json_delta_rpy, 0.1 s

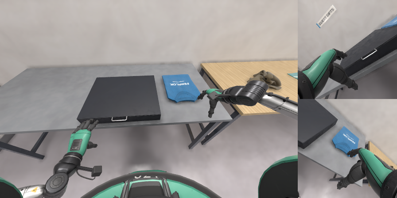R 404 -313 205, 1 0 -100, 100 1 1, 96, tips 15 -12 123, 24 106 124, 6 106 125, -10 40 66, -22 39 59. L 312 250 134, 59 2 -81, -81 -1 -59, 96, tips 16 12 123, 21 -104 125, 4 -106 126, -12 -106 122, -28 -104 102. Base. Camera 94 -4 611, 67 -3 -74, -5 -100 0

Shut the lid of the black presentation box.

{"left": {"position": {"x": 0.1, "y": 0.6, "z": 0.3}}}
